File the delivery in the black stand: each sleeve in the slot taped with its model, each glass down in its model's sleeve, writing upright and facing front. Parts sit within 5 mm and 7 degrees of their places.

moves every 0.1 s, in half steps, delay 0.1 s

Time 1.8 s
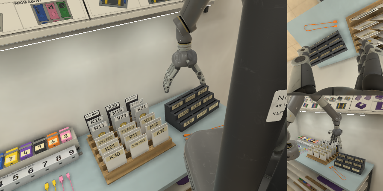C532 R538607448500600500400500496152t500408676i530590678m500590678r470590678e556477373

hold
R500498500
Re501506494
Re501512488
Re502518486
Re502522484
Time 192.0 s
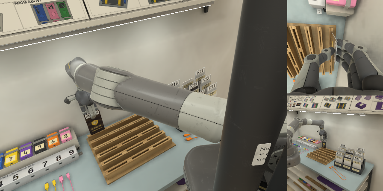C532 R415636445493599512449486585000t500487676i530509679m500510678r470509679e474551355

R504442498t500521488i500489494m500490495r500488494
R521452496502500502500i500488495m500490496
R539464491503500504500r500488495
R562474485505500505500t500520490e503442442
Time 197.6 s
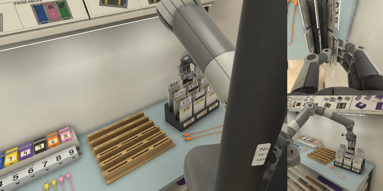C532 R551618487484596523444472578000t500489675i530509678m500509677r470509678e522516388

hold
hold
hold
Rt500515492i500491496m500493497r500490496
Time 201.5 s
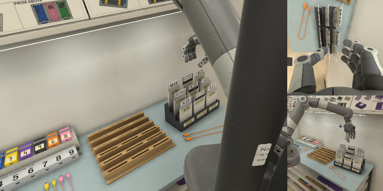C532 R558590476484596523444471578045t500465675i530533678m500533678r470533678e527500374

hold
hold
hold
hold
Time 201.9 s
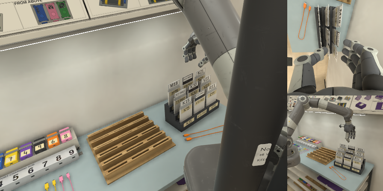C532 R558590476484596523444471578045t500465675i530533678m500533678r470533678e527500374

done
